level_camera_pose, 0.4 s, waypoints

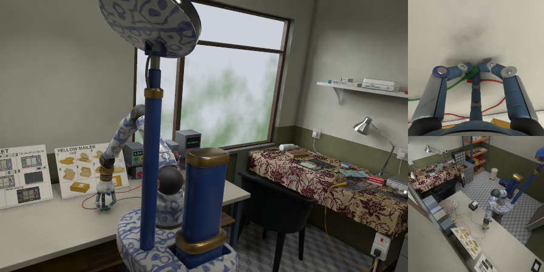R -438 793 1394, -3 100 -7, -100 -3 5, 14, tips 0 -16 145, 13 8 145, -12 7 145. Base. Camera 818, 2 26 97, 100 -9 0
R391698599497600493400497505014t500500500i500500500m500500500 B500500500

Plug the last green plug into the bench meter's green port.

R390696593496600494403498524012t500502499i499500501m501499500
